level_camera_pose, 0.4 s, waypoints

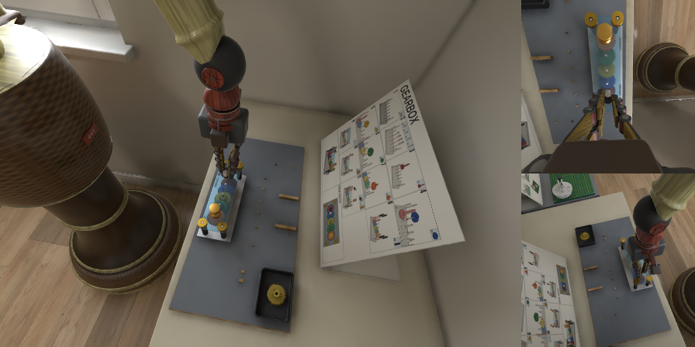R -52 499 364, -1 100 0, -99 -1 16, 14. Base. Camera 606, 5 82 57, 100 -6 0
R487625341499600500401499516014 B500500500

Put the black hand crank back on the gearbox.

R487625341499600500401499516028
